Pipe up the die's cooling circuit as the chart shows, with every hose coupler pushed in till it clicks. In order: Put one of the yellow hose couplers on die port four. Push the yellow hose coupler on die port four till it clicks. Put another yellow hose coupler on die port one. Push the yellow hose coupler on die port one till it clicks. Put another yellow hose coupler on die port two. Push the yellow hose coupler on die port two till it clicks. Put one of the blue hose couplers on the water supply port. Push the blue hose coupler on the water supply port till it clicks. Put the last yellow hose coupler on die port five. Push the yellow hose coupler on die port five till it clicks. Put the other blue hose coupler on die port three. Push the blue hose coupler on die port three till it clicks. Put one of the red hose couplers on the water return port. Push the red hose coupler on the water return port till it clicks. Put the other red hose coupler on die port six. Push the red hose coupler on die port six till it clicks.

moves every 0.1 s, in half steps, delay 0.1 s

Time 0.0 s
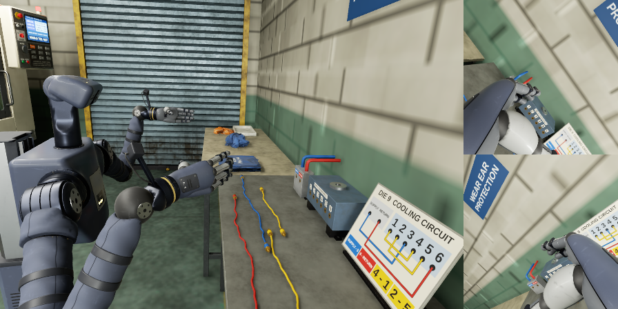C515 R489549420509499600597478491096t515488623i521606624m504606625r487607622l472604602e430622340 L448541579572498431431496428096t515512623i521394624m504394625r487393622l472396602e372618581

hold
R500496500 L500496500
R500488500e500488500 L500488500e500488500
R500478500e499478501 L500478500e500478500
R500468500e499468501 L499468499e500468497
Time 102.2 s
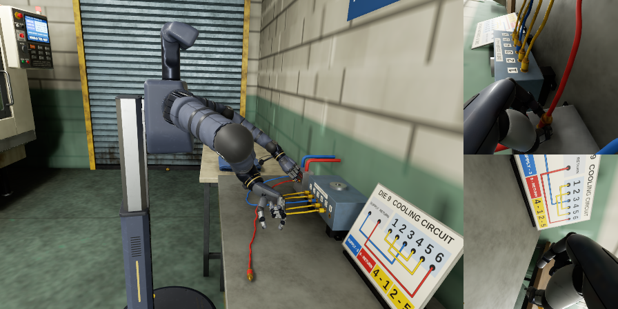C515 R540609448496571429600500494020t515523625i515571625m507544574r490540566l478539559e507536413 L594628603567574505493500600004t516467624i516441625m507455563r490457556l478458551e498549641

R486520498 Lt500501500i500499500
R486524498 L506498503t500502500i500498500
R484528496e507506504 L503498503t499503500i500497500
R480530495 L493502499t499504500i500497500
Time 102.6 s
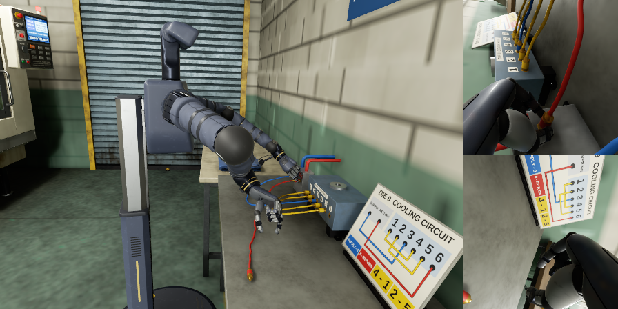C515 R537613448496571429600500494020t515523625i515571625m507544574r490540566l478539559e507538414 L595627603567574505493500600007t516468624i516438625m507455563r490457556l478458551e498549641

R477532495 L472502498t500503500
R474536495499500501500 L456502497t499496500i500504500m499502512r500503510l501503508
R473536494 L463502498
R474536495 Li500505500
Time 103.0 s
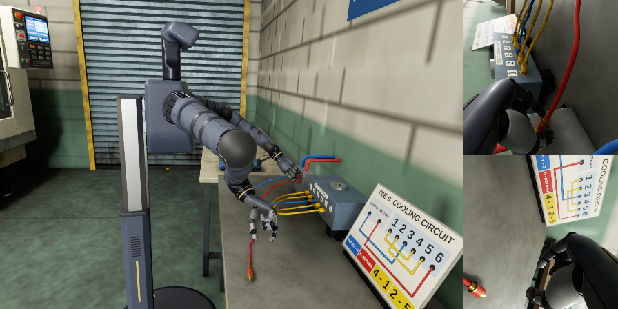C515 R533621447496570429600500494020t515523625i515571625m507544574r490540566l478539559e509541415 L590628603567574505492500600010t516471624i516436626m507456565r490458558l478459553e495548645

R477534495 Lt500496500i500504500
R480534495499500499500e500524506 L506500500t500497500
R482530496e499522504 L506500500t501492498i502509497m500500499r500500499
R482528496 L506500503t500498500i500501500m500499500r501500500
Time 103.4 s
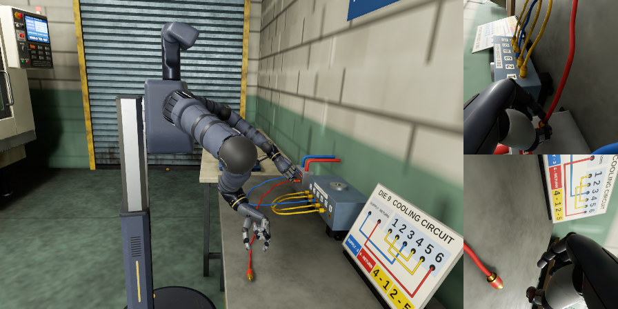C515 R528627446496570429600500494020t515523625i515571625m507544574r490540566l478539559e510545417 L588628603567574505493500600002t515466624i516442626m506457574r490460566l479461559e494547646

R483526498 L509500503t501492498i502510497m500500499r500500499l500500499
R487524499 L514500502t501484494i503518493m500500497r500500497l500500497
R494522497 L520502502t502481492i504521491
R499522499 L524502504t501484494i502518493m500500497r500500497
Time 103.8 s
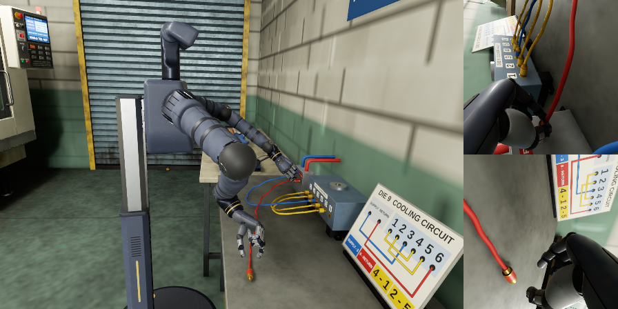C515 R524634445496570428600500494020t515523625i515571625m507544574r490540566l478539559e510549419 L590628603567574505493500600000t516463624i517444625m506456573r490460565l479461558e495548645

R503520500 L528502505t500489496i501512495m500500497r500500497l501499498
R506516503 L531502508t500490497i502511496m500500497l501499498
R507512501 L530502506m500500497r500500497l501499498
L530502506t501486496i503514495m500500497r500499497l500500498
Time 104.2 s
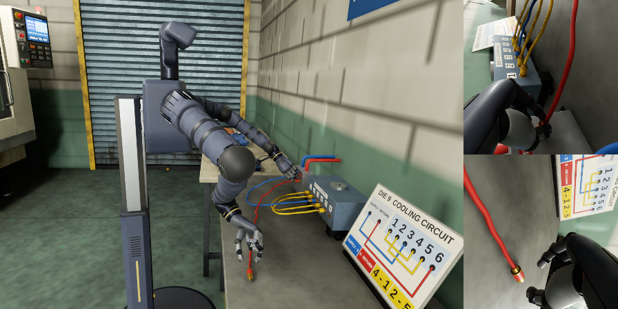C515 R523637445497570428600499494020t515523625i515571625m507544574r490540566l478539559e511552420 L590628602566575504493500600000t516464623i516445625m506456569r490460561l479460555e496549643

Lt501482493i503518492m500500497l500500498
R507502501 Lt501481493i503519492m500500497r500499498l500500498
Lm500500497r500499498l500499498
L529502508t501480493i503520491
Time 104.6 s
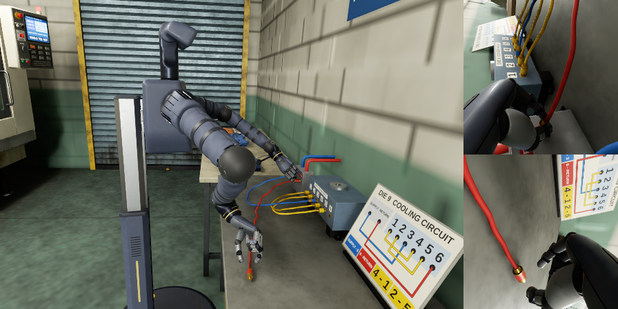C515 R523638445496570428600499494020t515523625i515571625m507544574r490540566l478539559e511552420 L590628602566575504493500600000t517464623i517445625m506456566r490459558l479460553e497549643

R510504501 L531500508500498497500m500499498r499499499
R514504502 Li504519492r499499499l500499499
R516506501 Lt501481493i503518492
Lt501482494r500499499
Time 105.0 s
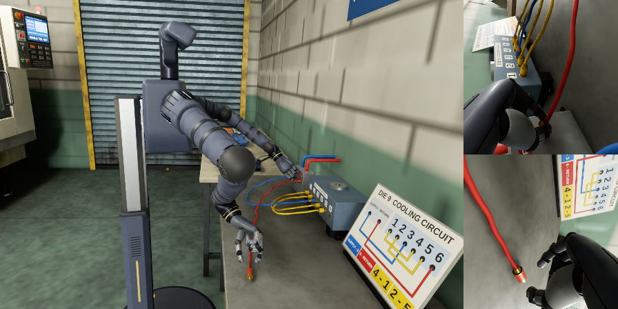C515 R523638445496570428600499494020t515523625i515571625m507544574r490540566l478539559e511552420 L590628602566575504493501600000t516464623i516445625m506455563r490458556l478459551e496549643

L530502506i502517493
R507502501 Li494516493
hold
Li499518492
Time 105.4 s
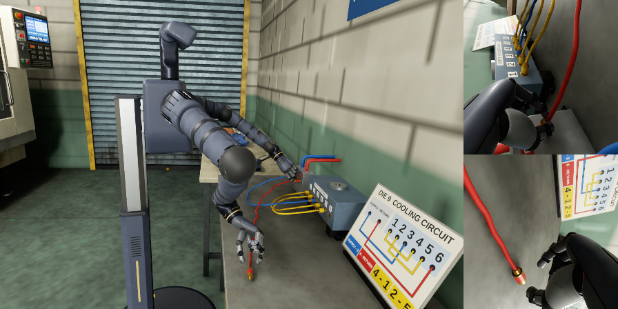C515 R524638445496570428600499494020t515523625i515571625m507544574r490540566l478539559e511552420 L591628602566575504493501600000t519463624i521445625m506455563r490457556l478458551e497549643

R508508497 L523500505t500484495i501516494
R507520490501498501500 L510496501t500485495
R505528486 L501494501t500486495i501514494r500500501l500500501
R505532486501500501500 L500496500t499495498i499504497m500501504r500502502
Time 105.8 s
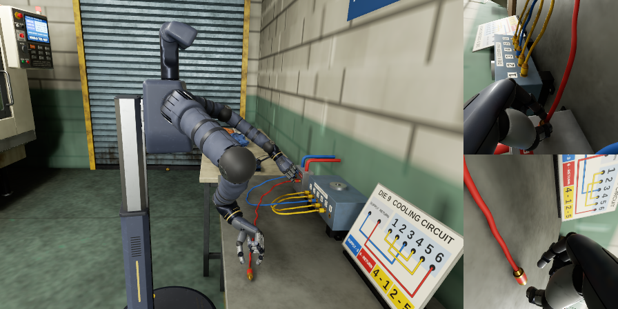C515 R524640444497570429600500495020t515523625i515571625m507544574r490540566l478539559e511552420 L590628602567574505493500600000t517464624i519445625m506455563r490457556l478458551e496548644

R503532489503500500500t500503500i500498500 L500490500t498506500i497492500m500500506r500502505l501501504
R498528493t501512498i501489498m500500498r500500499l501500499 L499474499t499511501i498488500m500501507r500502509l501502505
R498518496t500506500i500495500m499500500r501500500l501500500 L491452497t498512501i498487501l501502507
R500508500t499504500i499496500 L476438499t499507501i499492501m500500502
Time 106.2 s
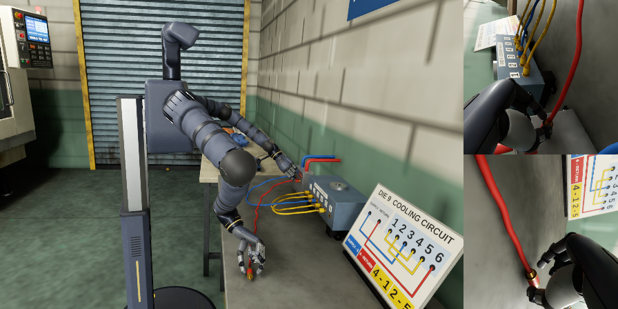C515 R525646441496571429600500495015t515526624i516568625m507544574r490540566l479539559e510554420 L590625602567574505493500600005t516468624i516439625m506456568r490460561l479459554e495546646

R500502500t499501501i499499501m500500501r500500501 L461428507500498500500t500505500i500495500m500500502l500501503
Rt500503500i500497500 L445428523500494500500i500497500m500500502r500500501
Rt501504500i501496500 L442438544499488501500m500500502
Rt501505500i501495500 L449456568499480501500m500500502
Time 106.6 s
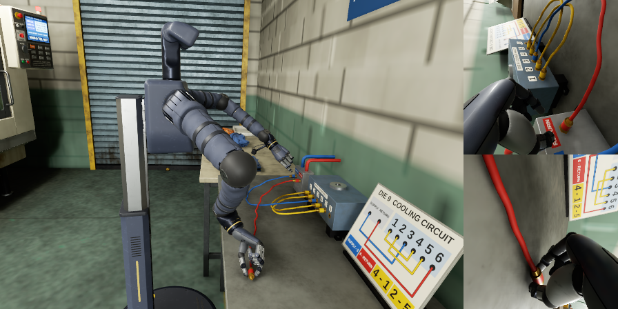C515 R525647441497571429600500495008t514531625i515564625m506543574r490540566l479539559e510555421 L582611605567574507490500600018t515476624i515430625m506456572r490460566l478461559e489531655

Rt501500500 L463474580500478500500m500500502
Rt501509497i501490497m500500499r500500499l500500499 L474484577501480501500
R499502499t502520492i503480492m500500497r500500497l500500497 L481488564500482503500
Rt503526489i504476489 L484490551500486500500
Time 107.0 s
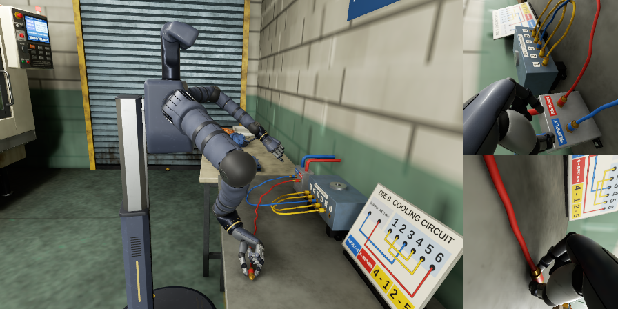C515 R525647442497571429600500495005t515532625i515562626m506544574r490540566l479539559e510555421 L573604621566574516476500597019t515477624i515429626m506456574r490460566l478461559e478523663

Rt503522492i504480492m500500497r500500497 L488494536500490500500
Rt503523491i504477490m500500497r500500497l501500498
Rt503525490i501474488m500500497l501501498 L500500503
Rt504527488i500473487m500500497r500500497l500501498
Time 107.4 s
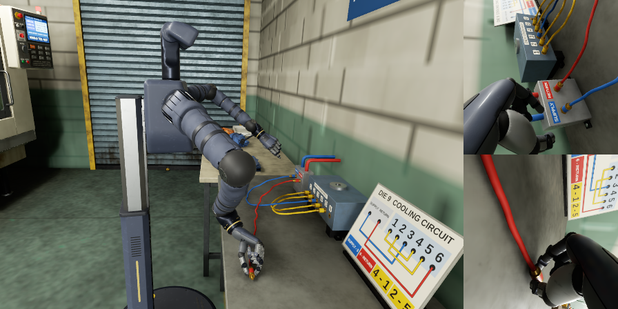C515 R525647441497570429600499495003t515535624i519561626m506544571r490540563l479540557e510555421 L571602629564574521469501595020t515477624i515429626m506456574r490460566l478461559e473521665

Ri496476488m500500497r500500497l500500498
Rm500500497l500500498
Rt508525490i504476489m500500497r500501497l500501498
Rt505521492i504480492m500500497l500501498 L500498497
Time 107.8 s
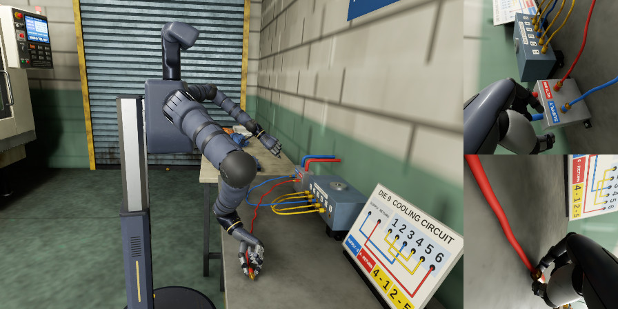C515 R525647441497571429600500495003t511534624i516560625m506544566r490540559l479540553e510555421 L571603629564574521468500595020t515477624i515429626m506456574r490460566l478461559e473521665

Rt503520493i503481493 L501498499
Rt501512496i502488496m500501498r500501499l500501498
Rt501515495i502485495l500501499
Rt501512496i503488496r499501499
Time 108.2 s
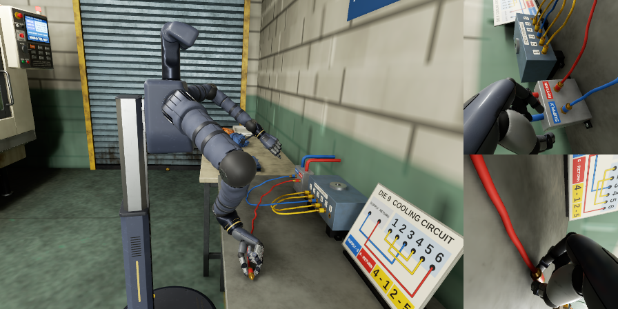C515 R524647441497571429600500495004t512534624i516560625m507544563r490541557l478541551e510555421 L571602628564574521469500595020t515477624i515429626m506456574r490460566l478461559e474520665

R500498500t501517495i503484494r499502499
R501484501501492501500t501520493i503480492
R506462503501484501500t501518494i502481493
R519444509500474500500t501511497i501488496
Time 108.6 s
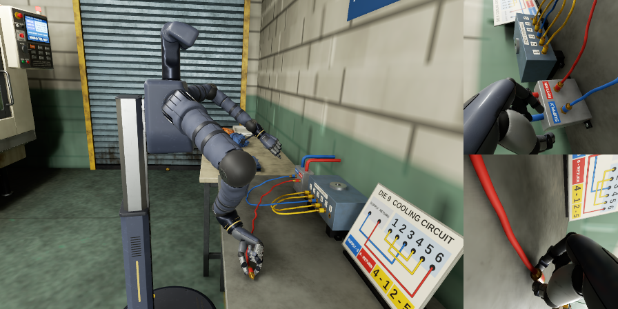C515 R525646441498571430600500497003t510534624i517560625m507545563r490543556l478542551e510554420 L571602628564574521469500595020t515477624i515429626m506456574r490460566l478461559e474520665

R532434519501468499500t503512496i501487495
R543428527501466499500i502486495
R549426533500464500500t503516495i502483493
R552430535500462500500t504519494i503480492
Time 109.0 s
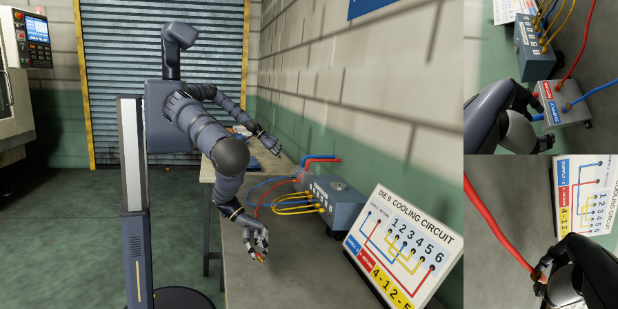C515 R531633445513571431598500518003t508534623i517560625m507545563r490543556l478542551e504544413 L571602628564574521469500595020t515477624i515429626m506456574r490460566l478461559e474520665

R548438537503462500500t504521492i503478490
R542456540503464500500t504524491i503476489
R535472544503464500500t505526489i502474487
R531488546501462501500t507525490i501475488
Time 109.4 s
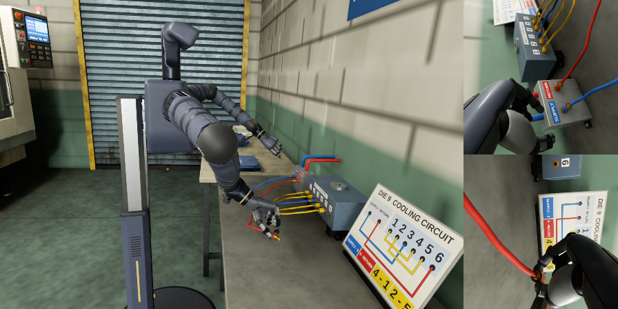C515 R541621452529572437591500541002t506535623i519559625m507545563r490543556l478542551e497535408 L571602628564574521469500595020t515477624i515429626m506456574r490460566l478461559e474520665

R527496547500462500500t510524491i501475488
R530500547501462499500t513523492
R534500551503462500500
R541500553501462501500
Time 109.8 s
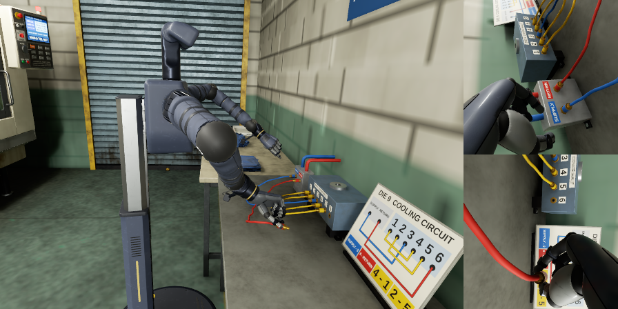C515 R550618464546572449574500567000t501538621i518557624m507545563r490543556l478542551e497535408 L571602628564574521469500595020t515477624i515429626m506456574r490460566l478461559e474520665

R550500555501464501500t514523492i502475487
R555500555501464501500
R557500556501462501500
R558500555501462501500t515523491i502475487
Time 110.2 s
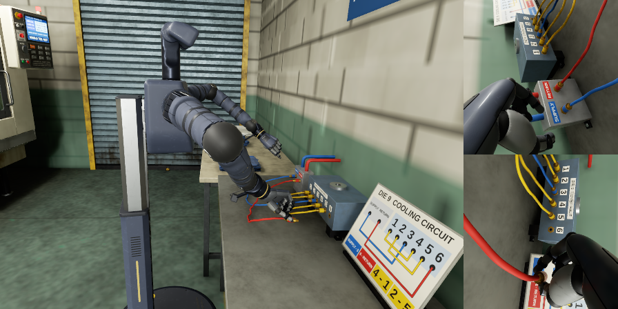C515 R559618474557573461556500583000t501538621i519557625m507545563r490543556l478542551e501535410 L571602628564574521469500595020t515477624i515429626m506456574r490460566l478461559e474520665

R558498555501462501500e539498523
R555498555501464501500e543496527
R557498556501464501500e545494529
R557500556501462501500t517524491e548494534
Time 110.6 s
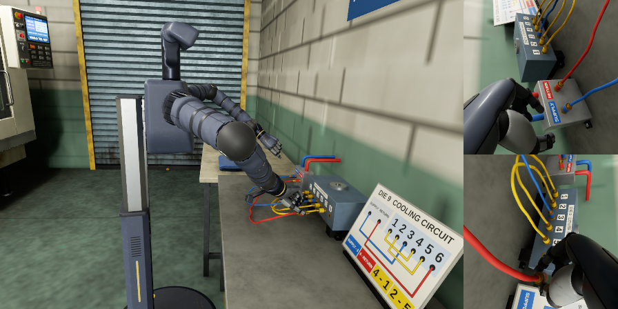C515 R573618488565573481528500596000t501537621i517557624m507545563r490543556l478542551e510535415 L571602628564574521469500595020t515477624i515429626m506456574r490460566l478461559e474520665

R559502554501462501500
R558512549501466501500
R558524544501472501500
R550536528500482500500
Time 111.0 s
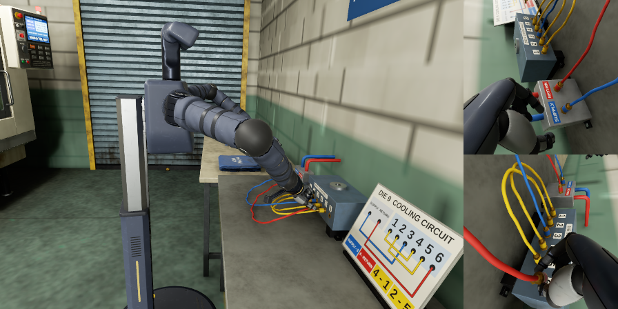C515 R586619501567574499501500600000t502536622i517557624m507545563r490543556l478542551e520535423 L571602628564574521469500595020t515477624i515429626m506456574r490460566l478461559e474520665

R540542513
R528536505
R523522502
R513508501t515525492i503477489
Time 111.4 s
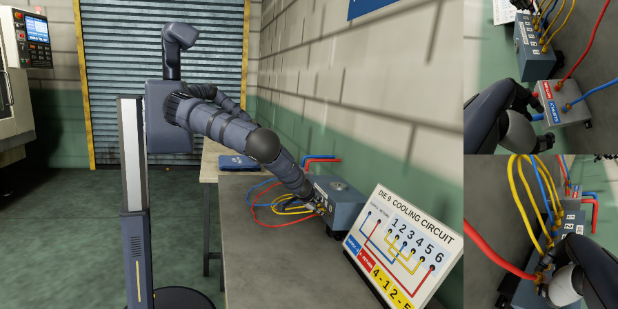C515 R595627505567574505493500600001t503535622i517557624m507545563r490543556l478542551e526542430 L571602628564574521469500595020t515477624i515429626m506456574r490460566l478461559e474520665

R506502500t513517496i502484494
Rt512512498i501489496
Rt509513497i500489496
Rt506515496
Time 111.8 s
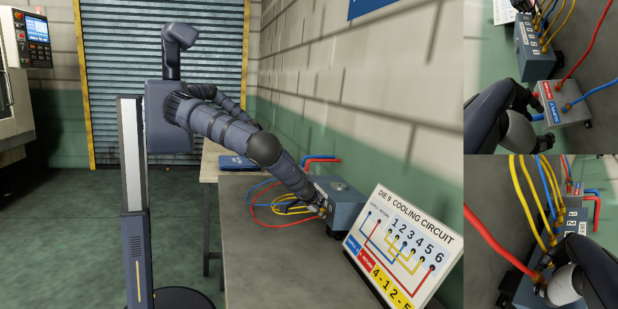C515 R597629505567574505493500600003t508533624i518558625m507545563r490543556l478542551e527544432 L571602628564574521469500595020t515477624i515429626m506456574r490460566l478461559e474520665

Rt502516495
R497500500
R493498499t501515495
R493496499
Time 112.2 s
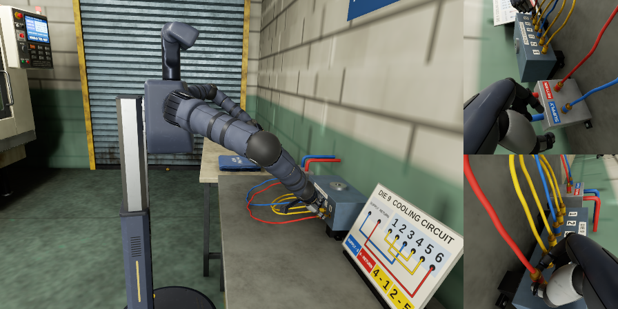C515 R597629505567574505493500600005t511533624i517559625m507545563r490543556l478542551e526544432 L571602628564574521469500595020t515477624i515429626m506456574r490460566l478461559e474520665

Rt501514496
hold
hold
hold
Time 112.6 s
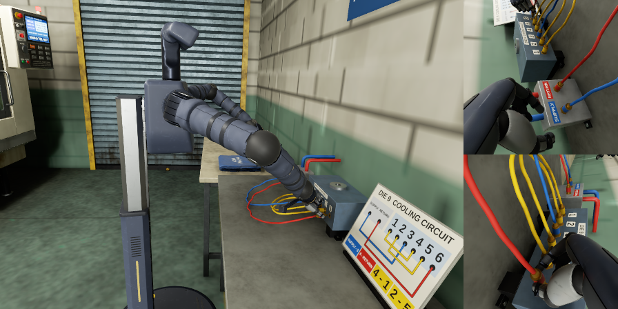C515 R596628505567574504494500600004t509533624i517559625m507545563r490543556l478542551e526543431 L571602628564574521469500595020t515477624i515429626m506456574r490460566l478461559e474520665

hold
hold
hold
R500500500
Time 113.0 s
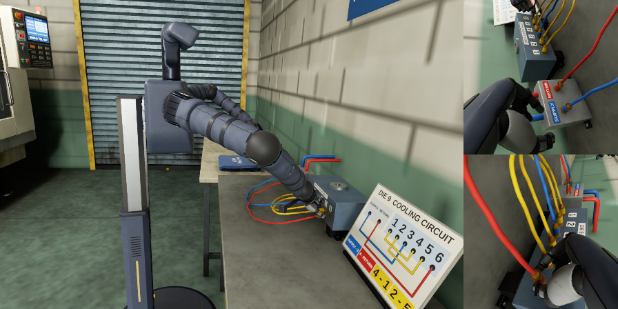C515 R596628505567574504494500600004t509533624i517559625m507545563r490543556l478542551e526543431 L571602628564574521469500595020t515477624i515429626m506456574r490460566l478461559e474520665

R504502498
R507502496
R507502496
R507500498
hold
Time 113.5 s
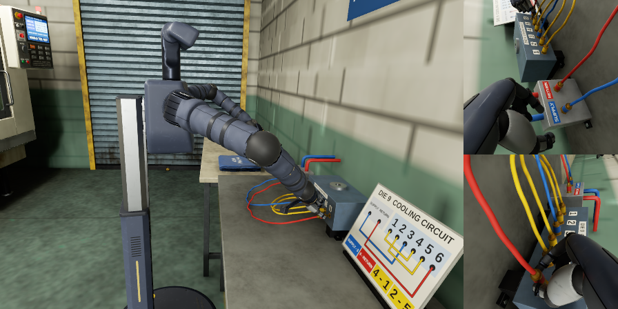C515 R598629504567574504494500600004t509533624i517559625m507545563r490543556l478542551e526544431 L571602628564574521469500595020t515477624i515429626m506456574r490460566l478461559e474520665

R503498500
R504500501
R507500501
R506500503
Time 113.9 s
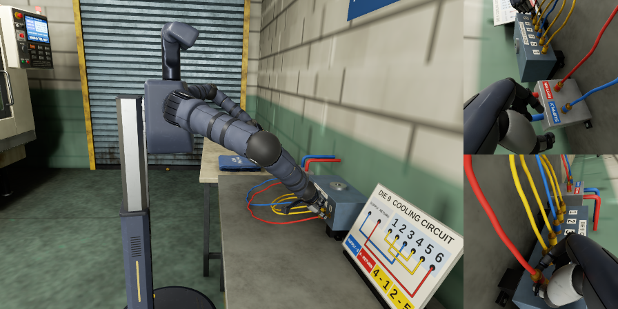C515 R598629504567574504494500600004t509533624i517559625m507545563r490543556l478542551e527544432 L571602628564574521469500595020t515477624i515429626m506456574r490460566l478461559e474520665

R506498503
R504498504
R504498507
R504500507
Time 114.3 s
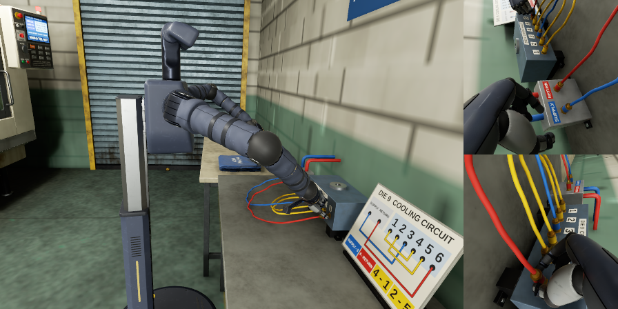C515 R600629505567574504494500600004t509533624i517559625m507545563r490543556l478542551e527544433 L571602628564574521469500595020t515477624i515429626m506456574r490460566l478461559e474520665

R506500506t501516495i502486495
R506500503t501520493i503483493
R506500503t501523492i503480491
R504500501t501525490i503477489
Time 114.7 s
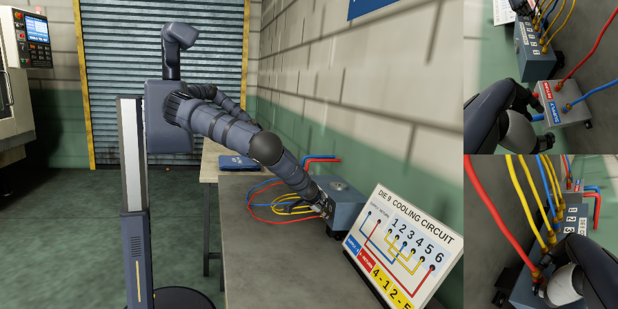C515 R601629505567574504494500600004t510533624i517560625m507545563r490543556l478542551e528544434 L571602628564574521469500595020t515477624i515429626m506456574r490460566l478461559e474520665

Rt502527489i503474487
Rt503528488i504472486
Rt503528488
Rt502525490i504474488
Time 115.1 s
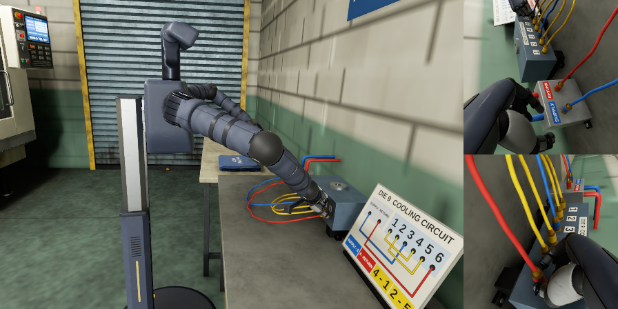C515 R601629505567574504494500600003t508534624i516559625m507545563r490543556l478542551e528544434 L571602628564574521469500595020t515477624i515429626m506456574r490460566l478461559e474520665

R504498501t500512497i501488496
R506498503t500499500i499500500
Rt500498500i499502500
Rt500497500i499503500
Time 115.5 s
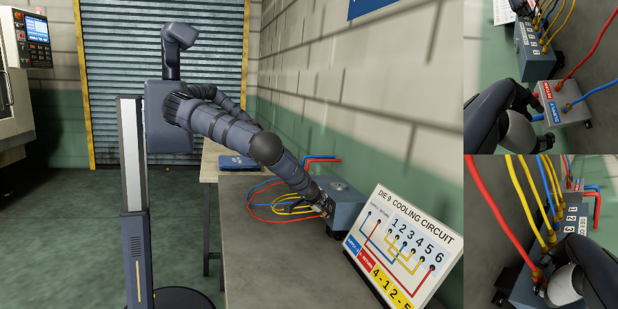C515 R601629505567574504494500600004t508533624i517560625m507545563r490543556l478542551e529544434 L571602628564574521469500595020t515477624i515429626m506456574r490460566l478461559e474520665

R500500500t500497500i500503500
R496500499t500497500i500503500
R479500496i500501500
R457498493t506503501i499499500m500499509r500497507l501497506
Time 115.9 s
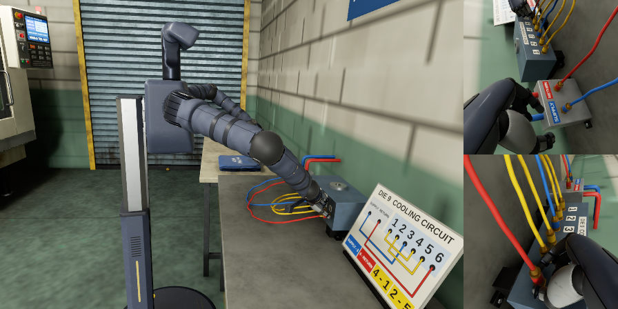C515 R602629506567574504493500600010t508529624i516564625m507545563r490543556l478542551e529544434 L571602628564574521468500595020t515477624i515429626m506456574r490460566l478461559e474520665

R460496493t507506501i500496500m500499512r500497510l501497509
R479498496i500495500
Rt502505500i500495500
R501502501t501507498i500494498m500500501
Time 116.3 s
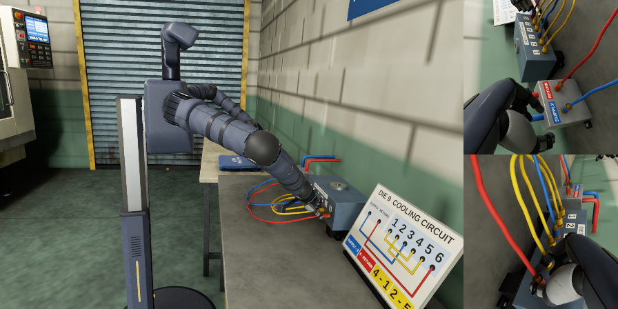C515 R595628505567574504493500600004t514533625i516561626m507543573r490540565l479539559e525543430 L571602628564574521469500595020t515477624i515429626m506456574r490460566l478461559e474520665

R507500501t500501500i500499500
Rt501508498i501493498m500500499l500500499
R508498500t502516494i503484494m500500497r500500497l500500498
R516500501t503525489i505476489l501500497
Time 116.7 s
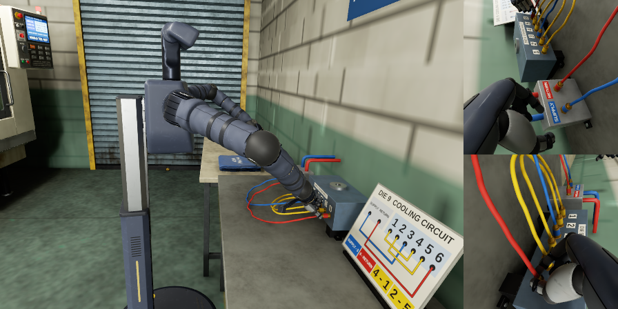C515 R595628505567574505493500600000t515537624i516557625m507544574r490540566l479539559e526543431 L571602628564574521469500595020t515477624i515429626m506456574r490460566l478461559e474520665

R521502501t502521491i504479491m500500497
R524502501500500500500t501518493i503482493m500500497r500500497l501501497
R528502499t501517494i503484494m500500497
R533502501t501512496i502488496m500500497r500500497l500500498
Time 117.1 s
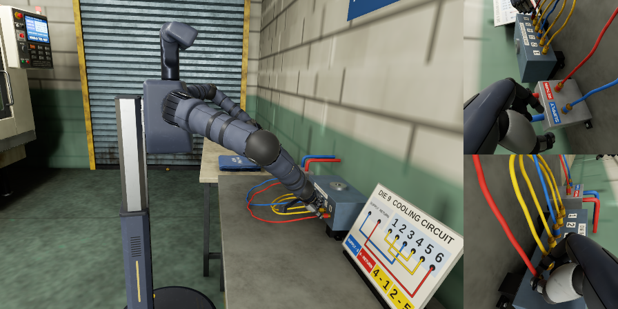C515 R596629505566575505493500600000t516538624i516556625m507544571r490540562l479539556e527543432 L570602628564574521469500595020t515477624i515429626m506456574r490460566l478461559e474520665

R533502501t500511496i501489496m500500497r500501497l500500498
R531502499i501490496m500500497l500500498
Rt500512496i501489496m500500497r500501497l500501498
Rt501517494i503485494m500500497r500501498l500501498
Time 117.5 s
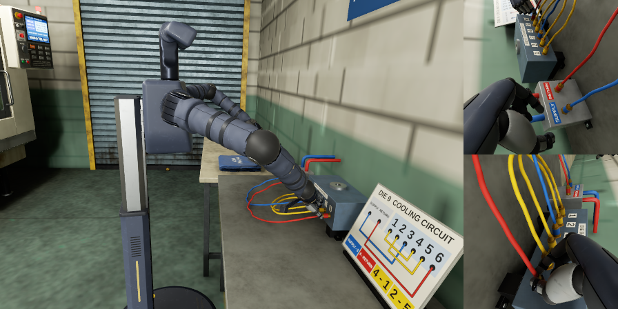C515 R597629505566575506492499600000t516538624i516556624m507544566r490541559l479540553e527543433 L570601628564574521469500595020t515477624i515429626m506456574r490460566l478461559e474520665

R530502498t502525490i504477490
R517502497t502527488i504475488m500501498r500501499l500501499
R498502496
R493502496t501522491i502480491m500501500r500501500
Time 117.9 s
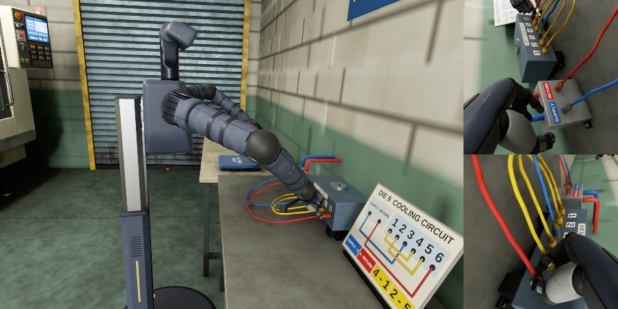C515 R596628505566575505493499600000t517538624i518556625m507545563r490542557l478541551e527543432 L570602628564574521469500595020t515477624i515429626m506456574r490460566l478461559e474520665

R493504499t500506497i500495497m500499505r500500503l500500503
R491492497t498492500i497508500m499501507r500498508l501498507
R490476499t498488501i496512501m499499509r500499506l500498504
R483450500t498486501i497513501m500498505r500499503l500499502
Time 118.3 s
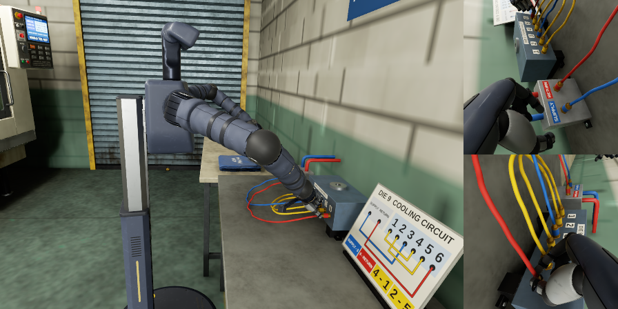C515 R595627505567574505493500600002t516536623i517559624m506545569r490541562l478540556e526542430 L571602629564574521468500595020t515477624i515429626m506456574r490460566l478461559e474520665

R472432498t500495501i499504501m500499504r500500502l500500502
R460426481500504500500t500495500i500505500r500500502l501500502
R448428465500508500500
R453444439500516500500i500503500r500500502l501500501
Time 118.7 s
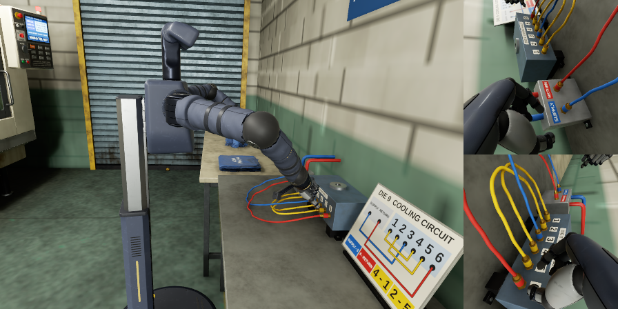C515 R588613502567574504495500600016t515525624i515569626m506544574r490541565l478540558e523530426 L571602629564574521469500595020t515477624i515429626m506456574r490460566l478461559e474520665

R467464416500522500500l500500501
R479478411499522501500
R488486420499520501500
R494490436500518500500
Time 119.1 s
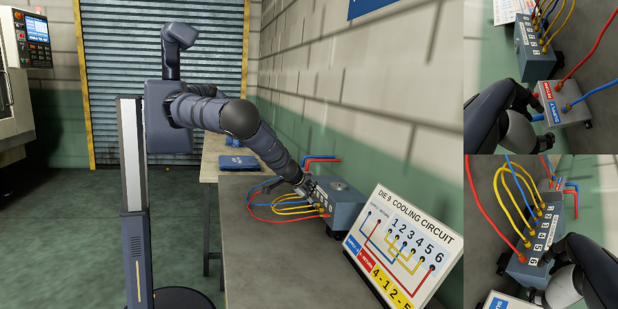C515 R581605485567574494510500600019t515523624i515571626m506544574r490541566l478540559e510522415 L571602628564574521469500595020t515477624i515429626m506456574r490460566l478461559e474520665

R493492452500514500500
R495494470499508501500
R498498487
hold
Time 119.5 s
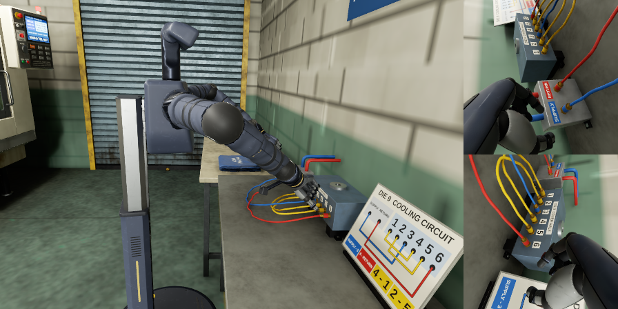C515 R580604476566574488518500598019t515523624i515571626m506544574r490541566l478540559e500524409 L571602628564574521469500595020t515477624i515429626m506456574r490460566l478461559e474520665

hold
hold
hold
hold
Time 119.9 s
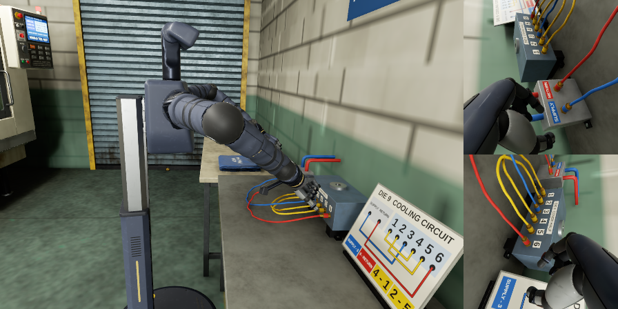C515 R580604476566574488518500598019t515523624i515571626m506544574r490541566l478540559e500524409 L571602628564574521469500595020t515477624i515429626m506456574r490460566l478461559e474520665

hold
hold
hold
hold
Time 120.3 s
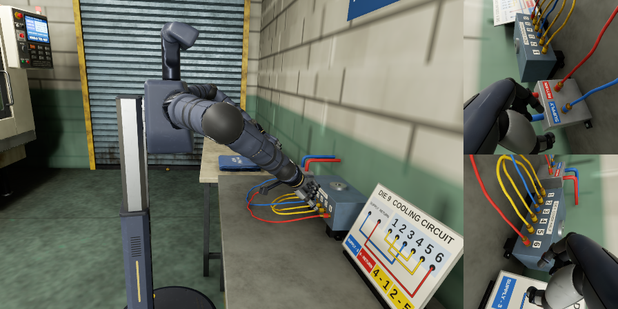C515 R580604476566574488518500598019t515523624i515571626m506544574r490541566l478540559e500524409 L571602628564574521469500595020t515477624i515429626m506456574r490460566l478461559e474520665

hold
hold
hold
hold
